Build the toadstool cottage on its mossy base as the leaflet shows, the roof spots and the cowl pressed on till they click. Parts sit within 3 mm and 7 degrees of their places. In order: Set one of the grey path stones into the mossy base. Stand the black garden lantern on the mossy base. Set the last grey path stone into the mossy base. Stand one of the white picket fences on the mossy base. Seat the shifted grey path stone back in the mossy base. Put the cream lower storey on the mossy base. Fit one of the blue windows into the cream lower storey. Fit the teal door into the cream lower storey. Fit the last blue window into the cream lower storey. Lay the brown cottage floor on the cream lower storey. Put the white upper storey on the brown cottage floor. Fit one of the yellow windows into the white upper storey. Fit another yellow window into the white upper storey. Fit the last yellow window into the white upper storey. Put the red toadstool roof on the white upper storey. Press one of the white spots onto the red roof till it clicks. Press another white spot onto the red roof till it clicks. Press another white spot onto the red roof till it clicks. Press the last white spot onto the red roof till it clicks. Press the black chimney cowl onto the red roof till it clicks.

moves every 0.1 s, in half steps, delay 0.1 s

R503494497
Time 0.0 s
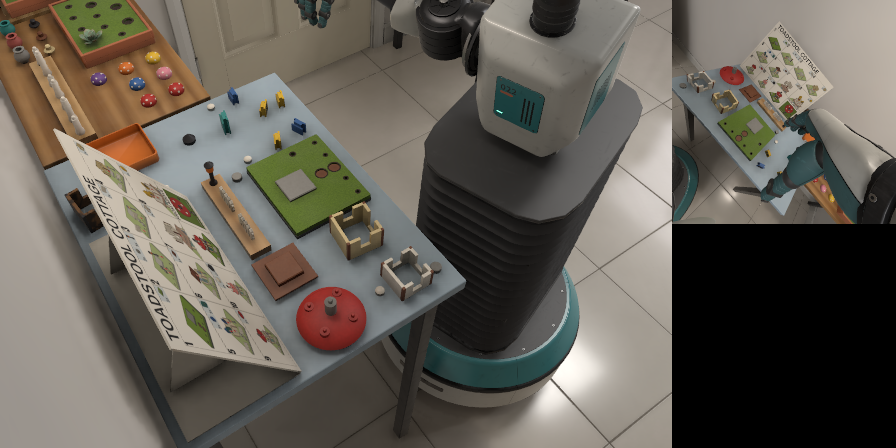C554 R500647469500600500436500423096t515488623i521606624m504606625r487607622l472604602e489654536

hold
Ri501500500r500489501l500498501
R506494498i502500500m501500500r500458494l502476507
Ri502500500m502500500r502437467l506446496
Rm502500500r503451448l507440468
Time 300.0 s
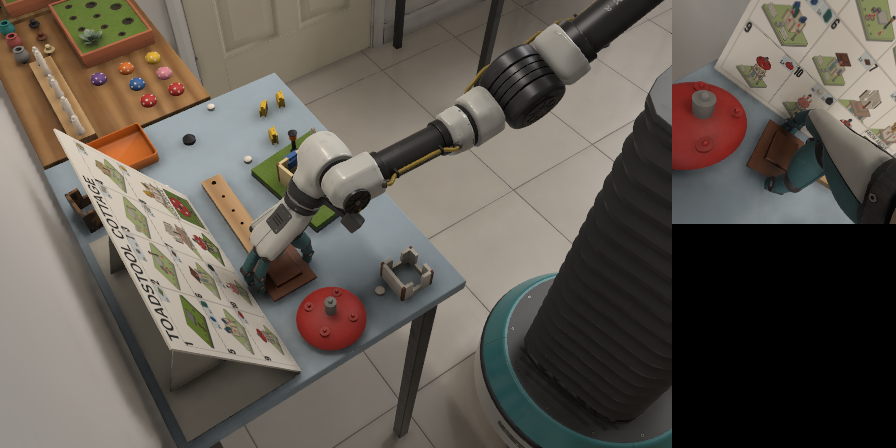C554 R473719386500600500416500446079t515501624i524595625m506596625r490540562l479539556e568654423

R504492502r500500497l500500498
R507482505
R507458518500500497500r500501497l500501498
R508432535502498499500
R511418561500494500500
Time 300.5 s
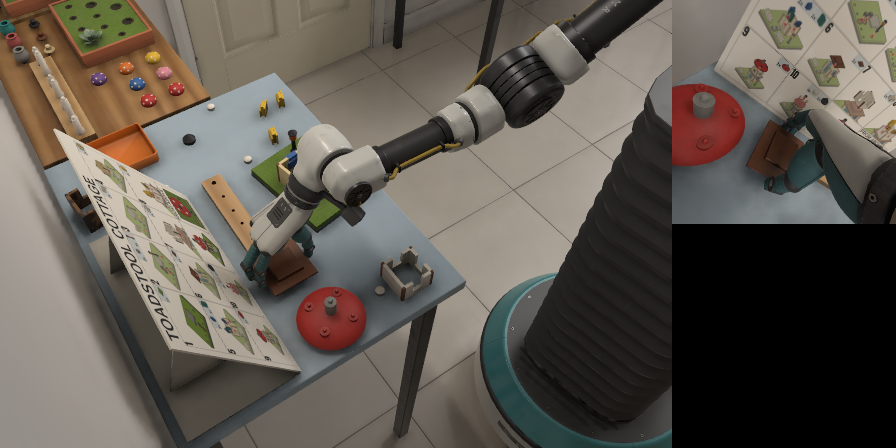C554 R473717387501600500416501446079t515500624i524594625m506595625r491540559l479540553e569655425

R518420581500492500500r499501499l500501499
R519434598499490498500
R519448607499488498500
R519466614500488500500r500501499
R522478614500488500500
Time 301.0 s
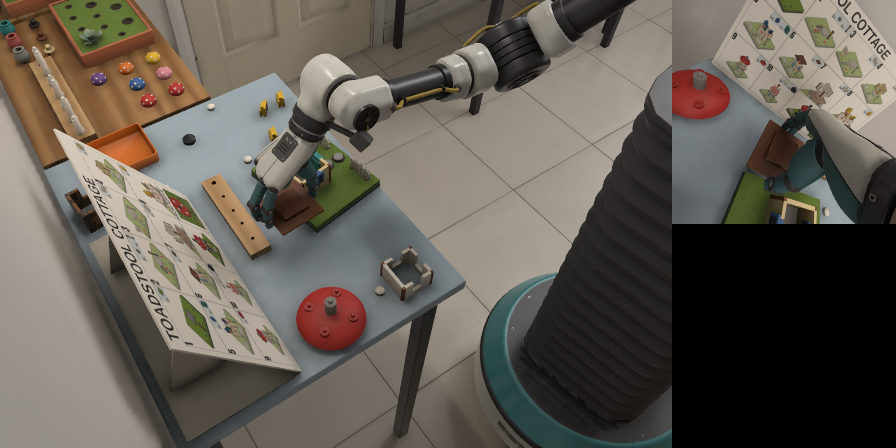C554 R476701407500600500419501441079t515500624i524594625m506595625r490541557l478541551e570659449

R522486611500488500500
R521488600499490498500
R517494580499492498500
R513500559500494500500
R508508535
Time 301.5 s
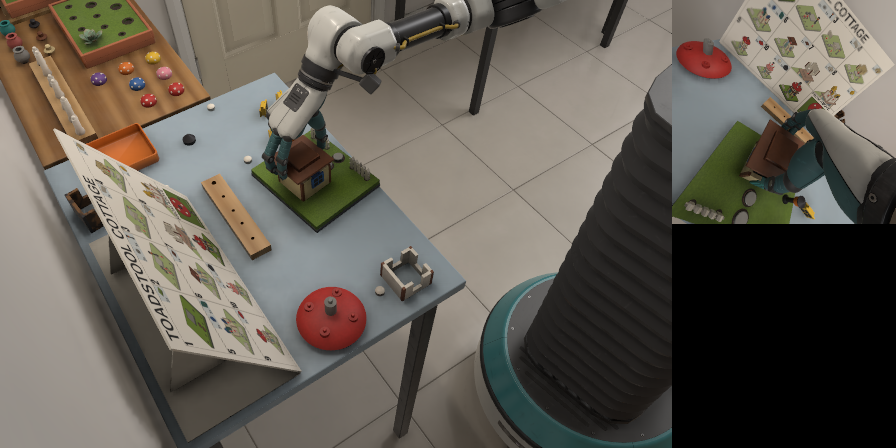C554 R481698433501600500425500434079t515500624i524594625m506595625r490542556l478541551e573650478

R504514515
R501512502
R502504499
hold
hold
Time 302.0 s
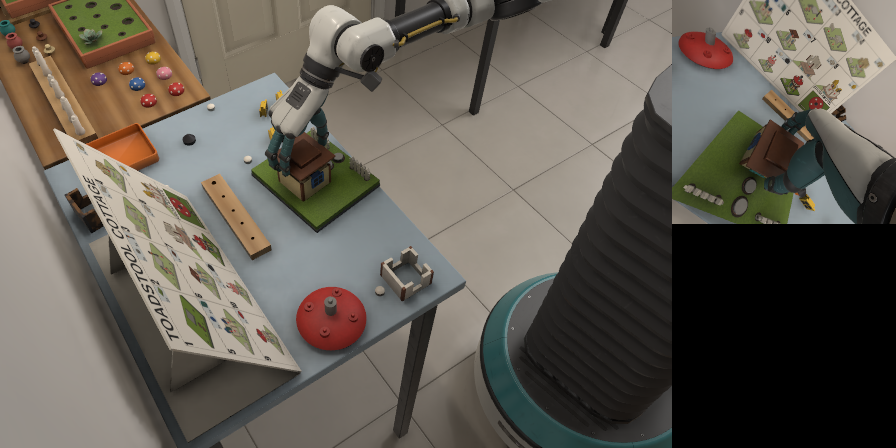C554 R481701436500600500426500433079t515500624i524594625m506595625r490542556l478541551e574649481

R501496492t499514500r500501499
R500498487
R500498487
hold
hold
Rt502514501i500492500
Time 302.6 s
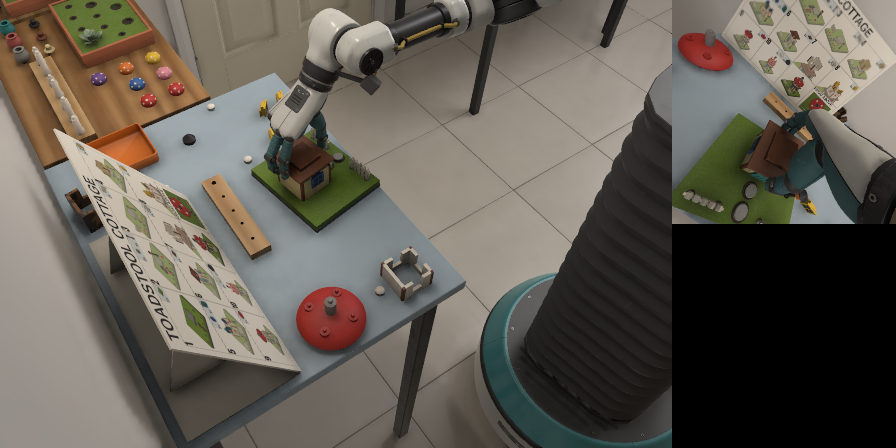C554 R481701435500600500426500433079t514500624i524594625m506595625r490543556l478541551e573650479

hold
R504496499
R506496498498502501500
R504500499
R504504499
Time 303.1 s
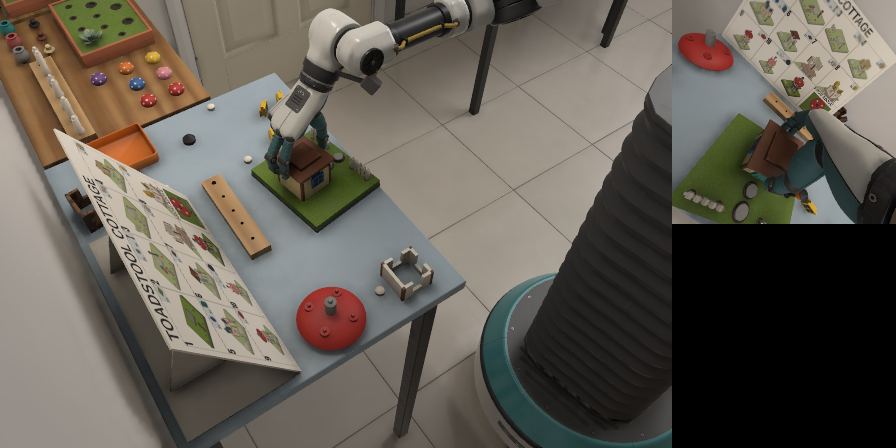C554 R481701435500600500426500433079t515500624i524594625m506595625r490543556l478541551e574650480

R503508500
R504508499
R503510500
R502508499
R502504499
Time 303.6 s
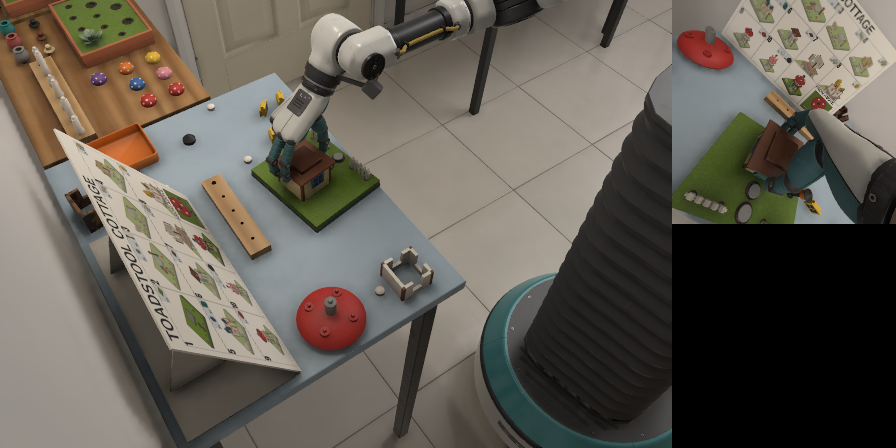C554 R481704435500600499425500434079t515500624i524594625m506595625r490543556l478541551e574651479

hold
R502496499
R503496500
hold
hold
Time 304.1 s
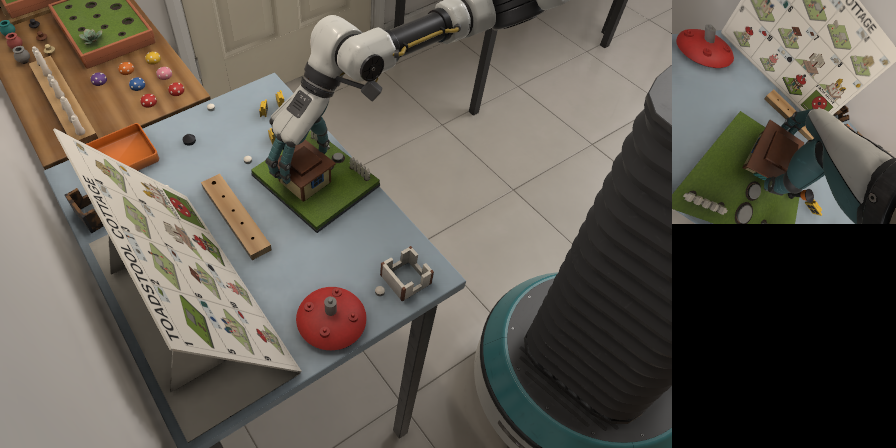C554 R481704435500600500425500434079t515500624i524594625m506595625r490543556l478541551e574651478

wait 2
Rt501513501i499493501m500495500
Rt500506500i500497500m500498500
Rt500499500i500501500m500501500
Rt500497500i500502500m500503500
Rt500496500i500504500m500504500
Rt500493500i500507500m500507500r500499502l500499502
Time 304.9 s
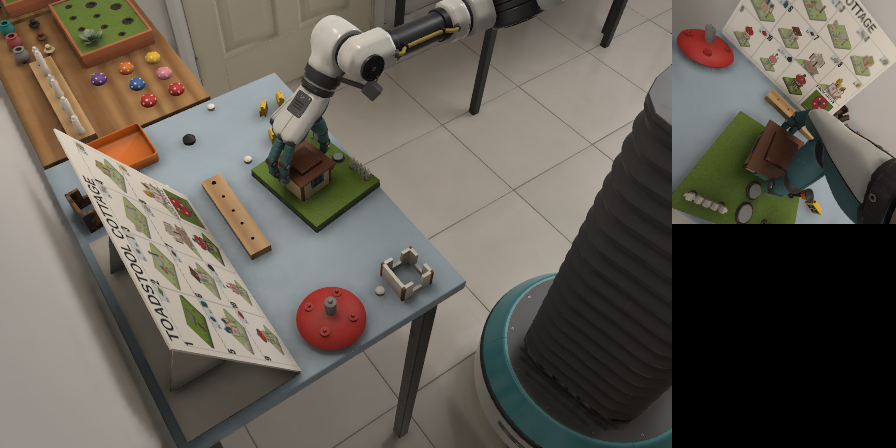C554 R481704435500600500425500434084t515497624i524596625m506597625r490543556l478541551e574651479

Rt500495500i500505500m500504500r500498506l500498505
Rt501498500r500499505l500499504
Rr500499503
R502490499r500500502l500500502
R502482499i500499500r500500502
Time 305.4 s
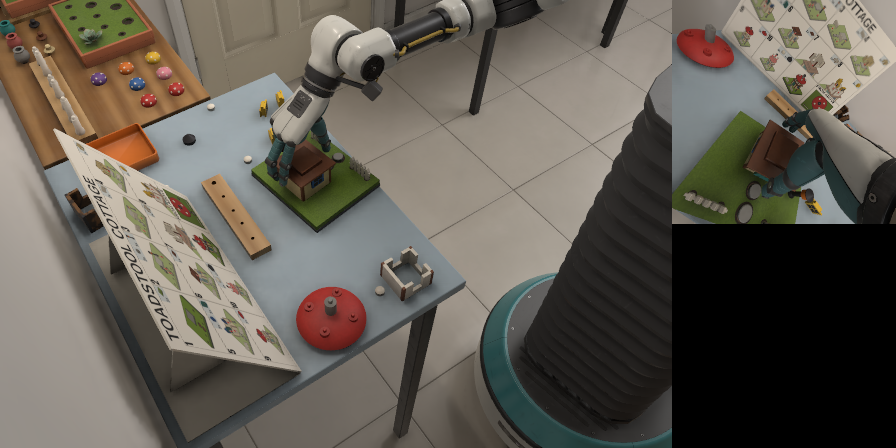C554 R481704435500600500425500434095t515492624i524602625m506602625r490541561l478540555e574651479

R502472499r500500502
R504466499r500500502l501500502
R504472499502500499500r500500502
R503482500r500500502
Rl500500501
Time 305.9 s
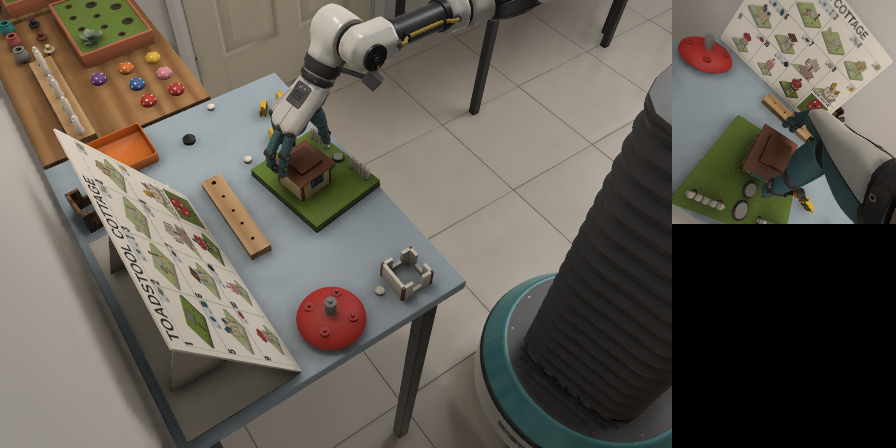C554 R481699435500600500425500434094t515492624i524601625m506602625r490541565l479540558e574649481

R502496499r500499501
Rl500499501
R508496491500502500500t500506500i500493500m500494500
R527498470500504503500
R546498446500506503500t500505500i500494500m500495500
R564498423498506501500t500501500m500499500
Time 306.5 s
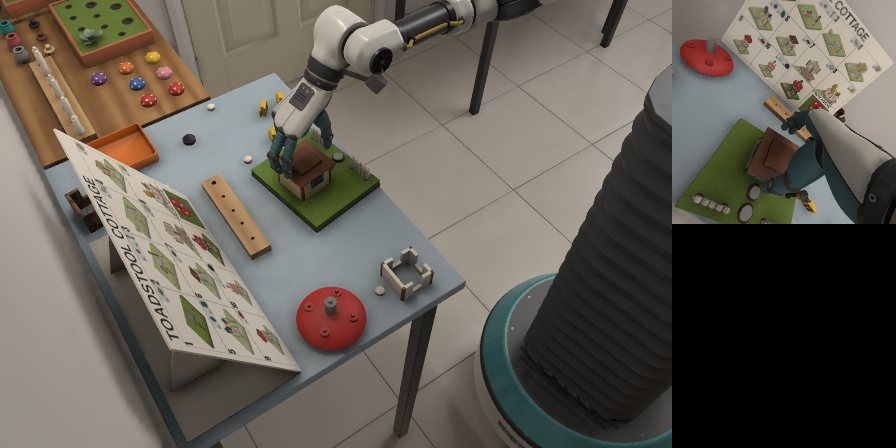C554 R484699431500600500424500435083t515498624i524594625m506596625r490540566l478539560e574649481

R572496414500508500500t500506501i500496501m500496500r500500499l501500499
R575498409500508500500t500502500i500498500m500499500r499500500l501500500
R575498409500508500500t500506500i500497500m500497500r500500499l500500499
R575500409500508500500t500499500i500501500r500500501l500501500
R575500409500508500500t500499500
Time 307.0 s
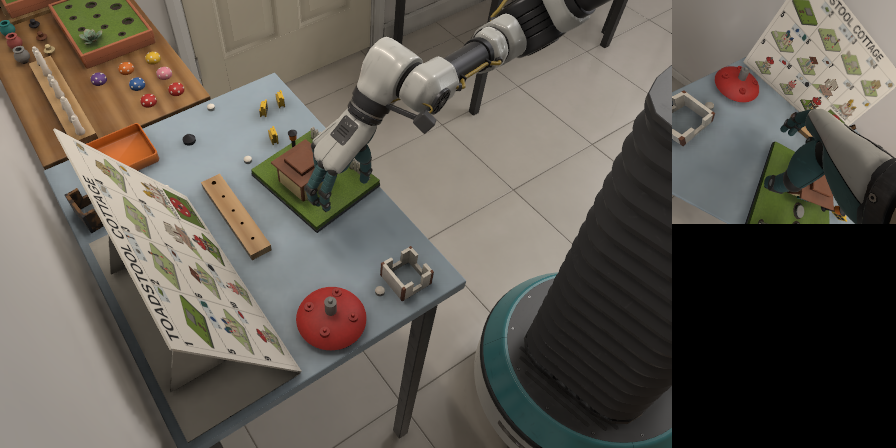C554 R501699411499600500420499440074t515503625i524590625m506593625r490540565l479539559e584662474

R574500407502508499500l500500501
R572502411502508499500
R567514418500506500500
R556526433500506500500
R535540458
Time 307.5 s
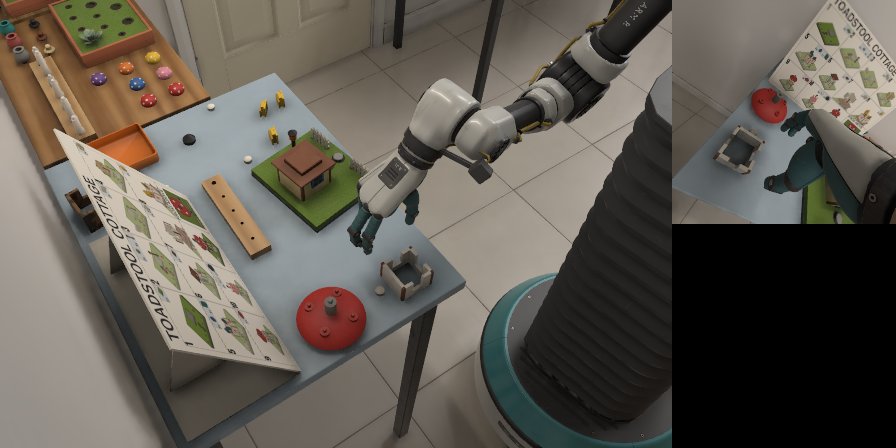C554 R517700392499600500416499445076t515501625i524592625m506592625r490540566l478539560e599677449

R516540482
R503528497
hold
hold
hold
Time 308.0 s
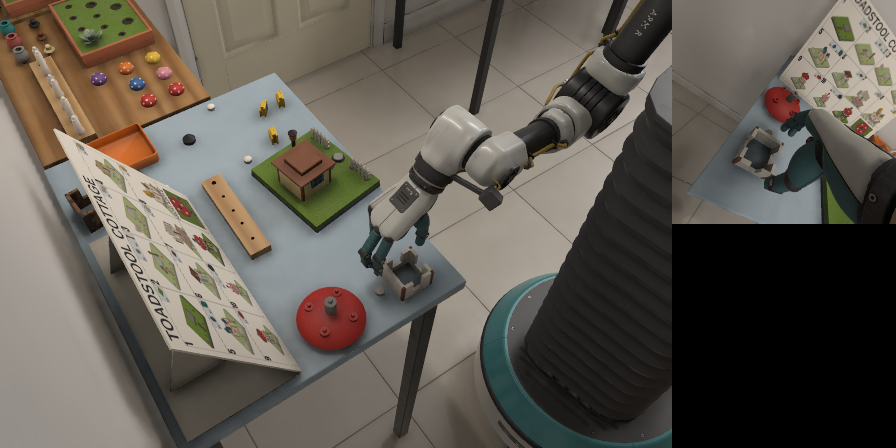C554 R521708386500600500416500446076t515501625i524592625m506592625r490540566l478539560e606680442

R509500495
R515506493
R513518494
R507528499
R503530500
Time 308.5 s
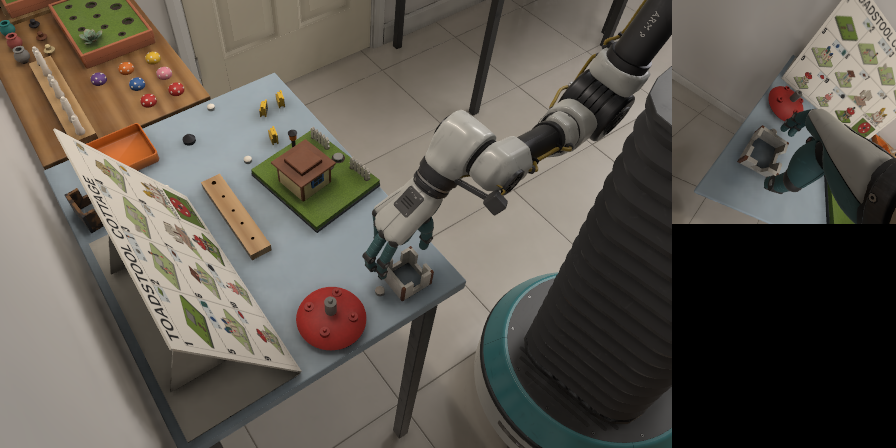C554 R523710386500600500416500446076t515501625i524592625m506592625r490540566l478539560e608680441

R502522499
R502510499
hold
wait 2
R502498499t500504500i500495500m500495500
hold
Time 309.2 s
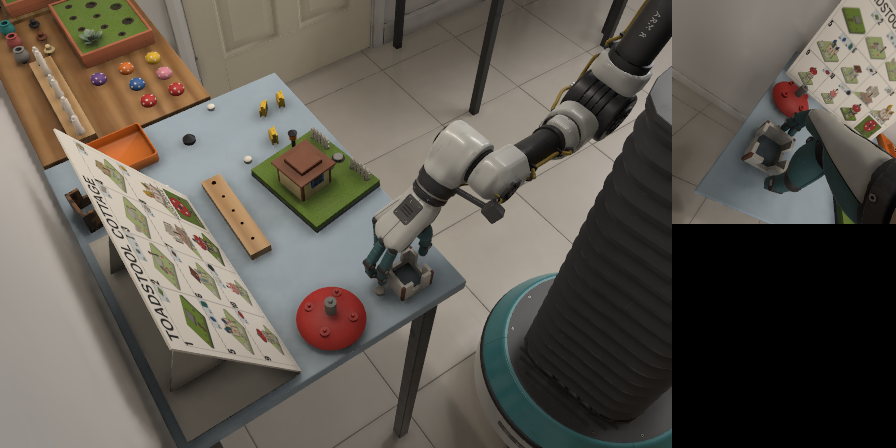C554 R523715386500600500416500446076t515501625i524592625m506592625r490540566l478539560e609680441

Ri500495500m500495500
R502496499t500504500i500495500m500495500
Ri500495500m500495500
Rt500504500i500495500m500495500
Rt500504500i500495500m500495500
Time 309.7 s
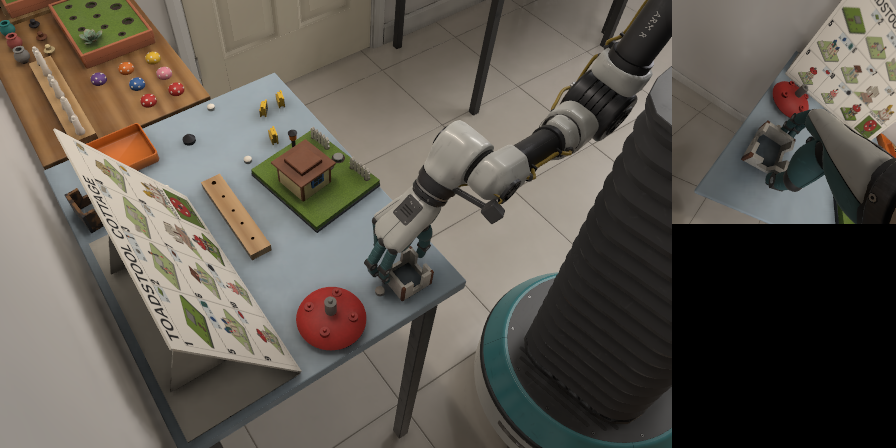C554 R523715386500600500416500446063t515506625i524585625m506585625r490540566l478539560e609680441

Rt500499500i499500500m500499500
Rt500510500i499496500m500496500r500500499l501500499
Rt501522498i499491499m500491498r500500497l501500497
Rt501531495i499486498m500487497
Rt501529495i499486498r500500497l501500497
Rt502530495i499484498m500484497r500500497l501500497
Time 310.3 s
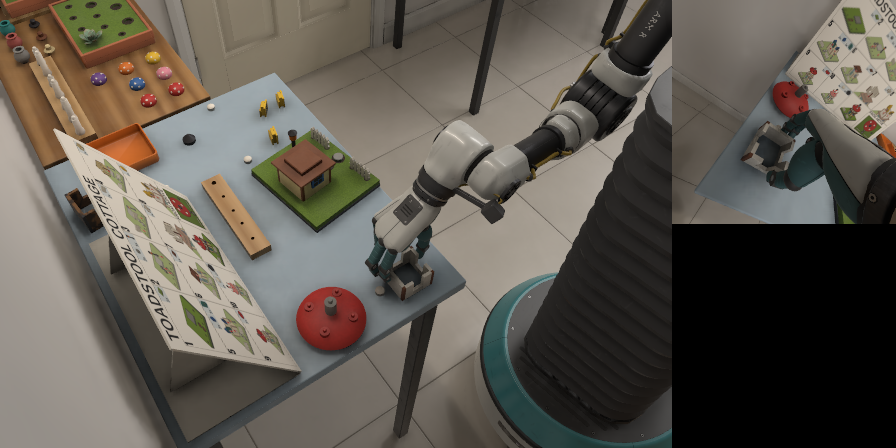C554 R523715386500600500416500446056t515510625i523581625m506581625r490540564l479539557e609680441

Rr500500497
Rr500500497l500500498
R502494499m499485496r500500497l500500498
R502488499499500498500
R493474501499498498500r500501498l500501498
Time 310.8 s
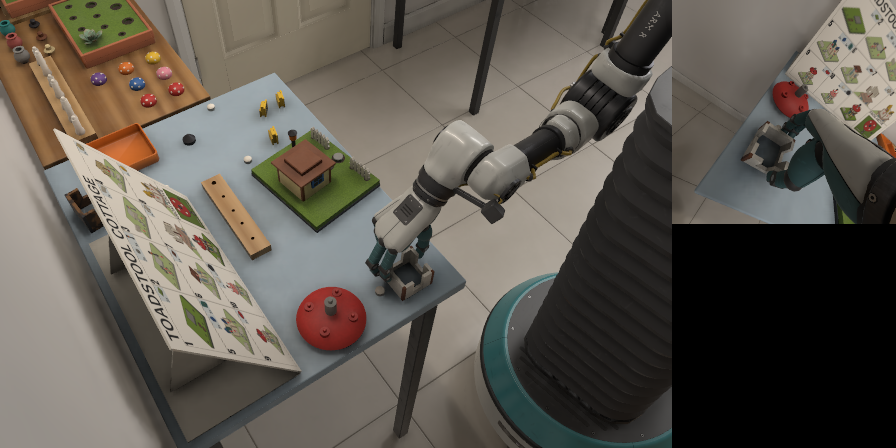C554 R523714386500600500416500446056t515510625i524581625m506581625r490539559l479539553e609680441

R478456502500494500500
R457442505500486500500
R437440506500478500500r499501499l500501499
R421440508500474500500
R415442508500472500500
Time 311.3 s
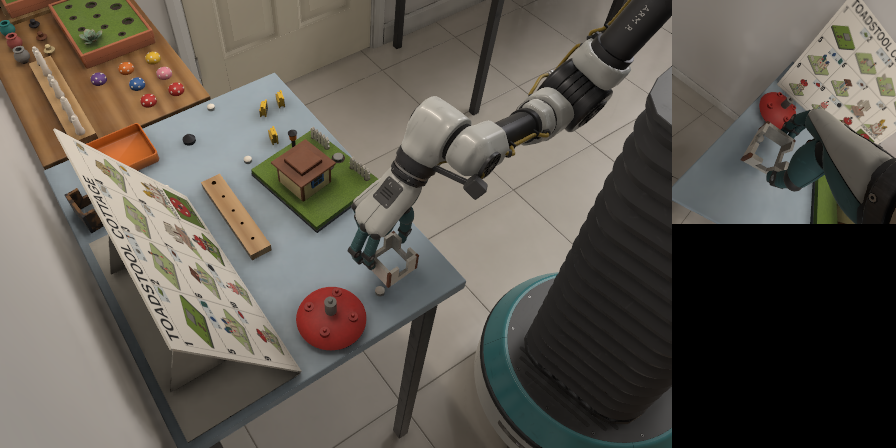C554 R513704387500600500422500438056t515510625i524581625m506581625r490541557l479541552e598677444

R418442508500474500500r500501499l500501499
R428448508500476500500
R440454506498480501500
R451462504498484501500r500502499
R467472504498488501500
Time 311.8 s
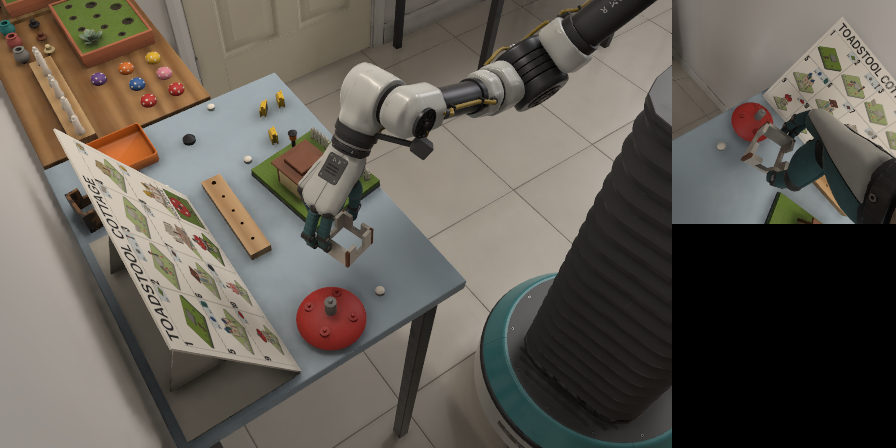C554 R495692388501600500436500423056t515510625i524581625m506581625r490542556l478542551e578666445

R484484503
hold
hold
hold
hold
B500499499
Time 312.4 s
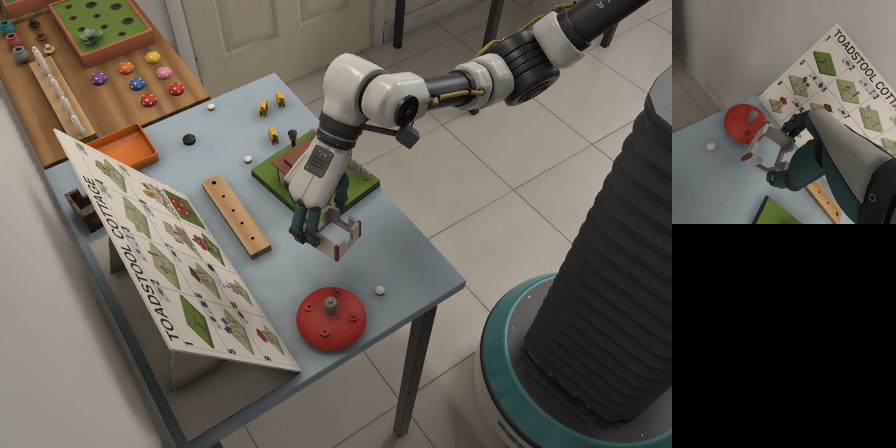C554 R491690389501600499439500421056t515510625i524581625m506581625r490543555l478542550e573662444

B499494493
B498483482
B497472470
B496464461
B495461458
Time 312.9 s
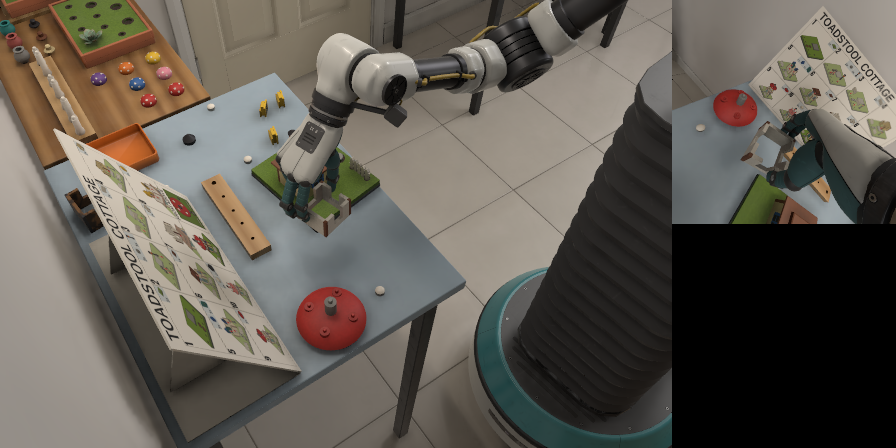C554 R488690401500600500435500424056t516510625i524581625m506581625r490543555l478542550e572662453

B495463460
Rt501530494 B496470468
B498481479
hold
hold
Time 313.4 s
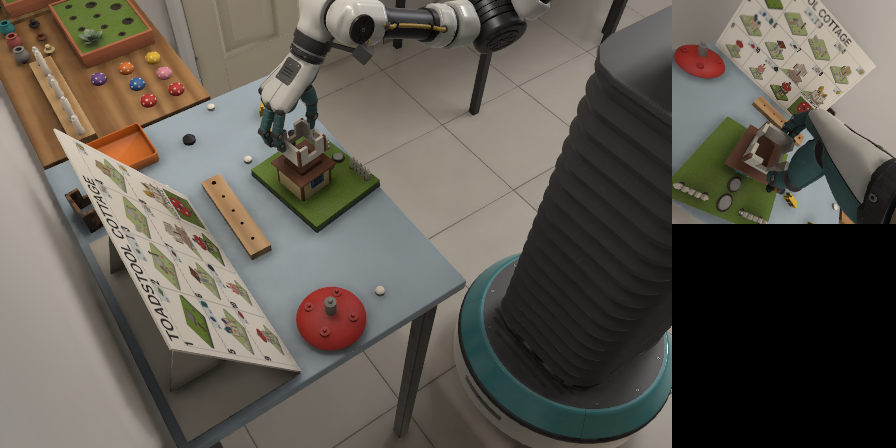C554 R478690439500600499426500433056t515510624i524581625m506581625r490543555l478542550e569663478

R504494492
hold
hold
hold
hold
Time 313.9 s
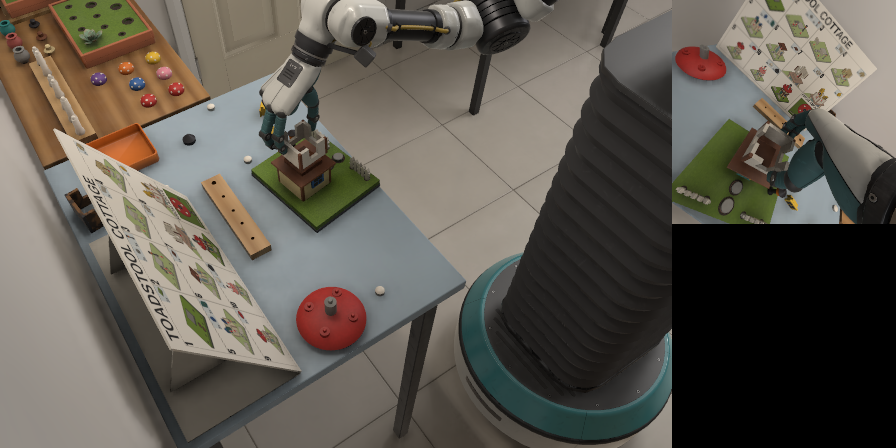C554 R478690437500600499426500433056t515510624i524581625m506581625r490543555l478542550e569662478

hold
hold
R505496496
R505498496501500502500
R505508496
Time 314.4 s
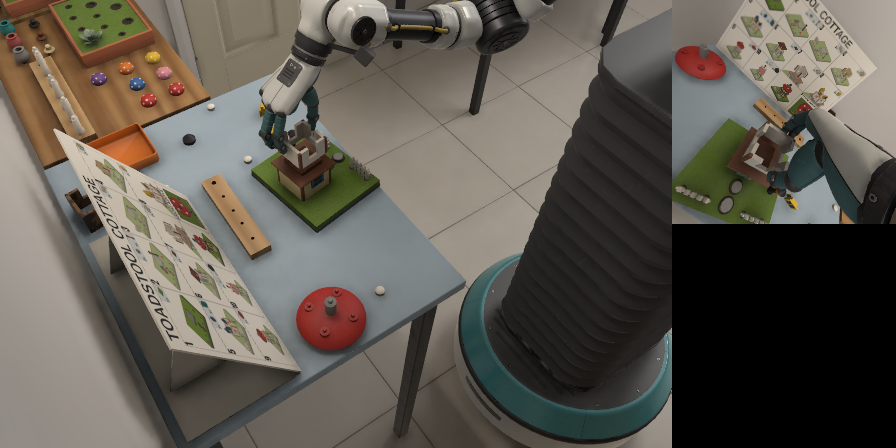C554 R479690437500600499426500433056t515510624i524581625m506581625r490543555l478542550e569662478

R504514499
R503512500
hold
hold
hold
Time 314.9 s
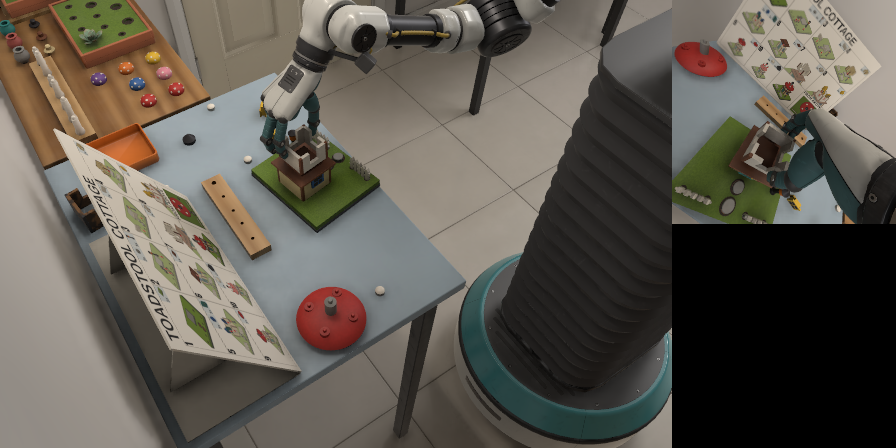C554 R479693437500600500426500433056t515510624i524581625m506581625r490543555l478542550e570663477

hold
R500496500500498500500
R498498501502496499500
R498502501
R503506500
R504508499
R504510499
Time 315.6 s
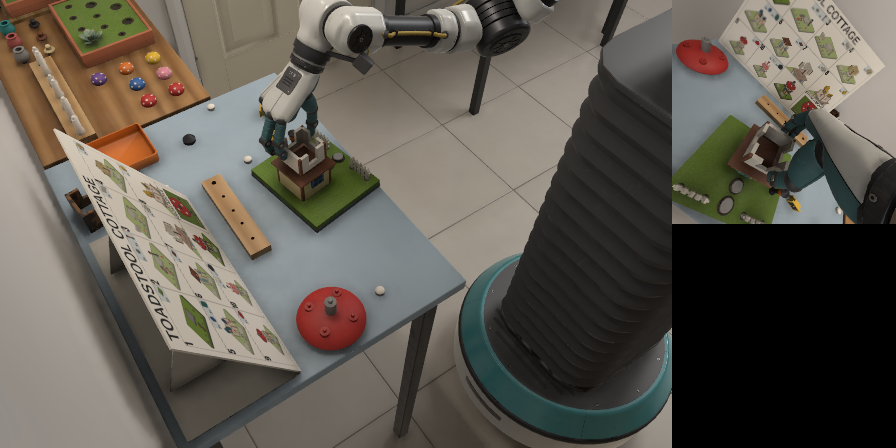C554 R478694437501600500427501431056t515510624i524581625m506581625r490543555l478542550e569663477

R502508499
R503510500
R503508500
hold
R504502499
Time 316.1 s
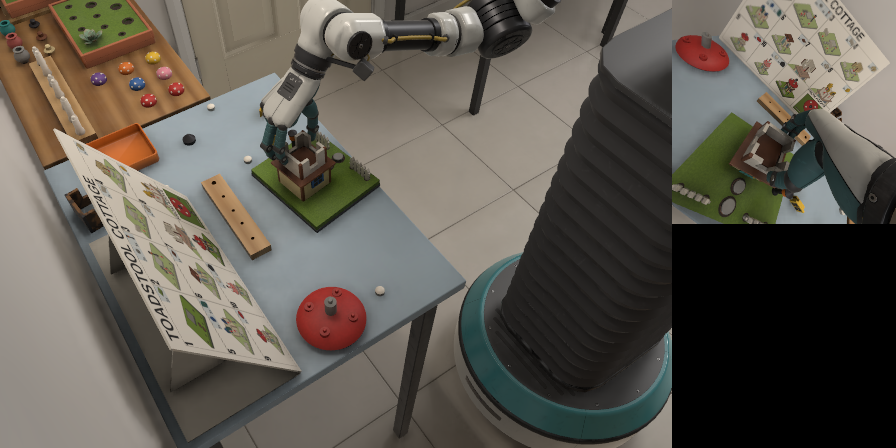C554 R478697437500600500427500431056t515509624i523581625m506580625r490543555l478542550e570664477

hold
R503500500500500500500
hold
R502496499
hold
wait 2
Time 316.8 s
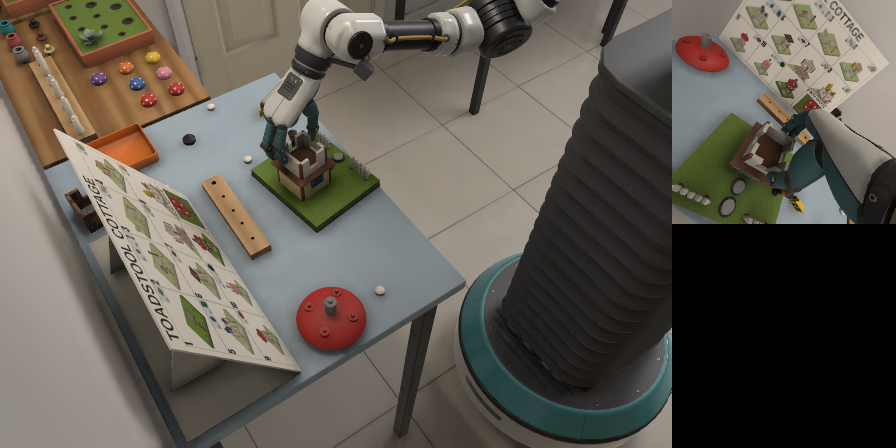C554 R478697437500600500427500431056t515509624i523581625m506580625r490543555l478542550e570664477

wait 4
Rt500526496i500487498m500487497
R503498500t500511499i500495499m500495499
R503502500t500499500i500501500m500501500
Rt500498500i499503500m500503500
Rt500496500i500505500m500505500
Rt500493500i500510500m500510500r500498504l500499503
Rt500495500i500507500m500508500
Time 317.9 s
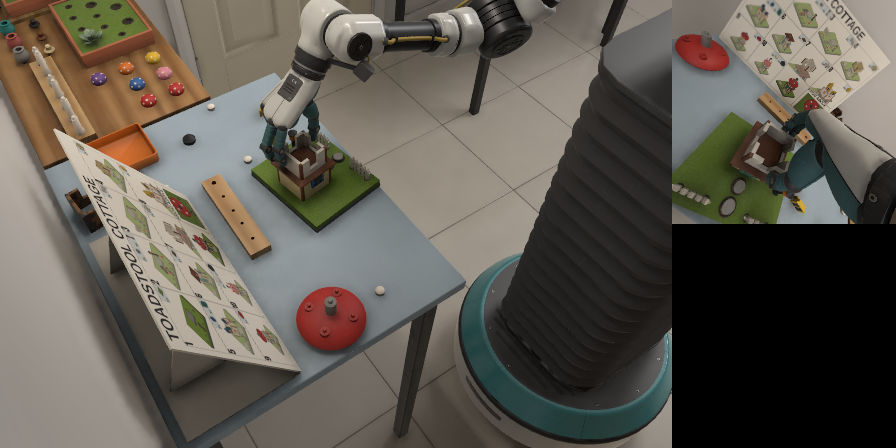C554 R478698438500600500427500431063t515506624i523584625m506584625r490543555l478542550e570664477

Rt500498500m500504500r500498507l501498506
Rt500501500r500500504l500499503
R504486499r500500504
R504474499l500500502
R503460500r500500502
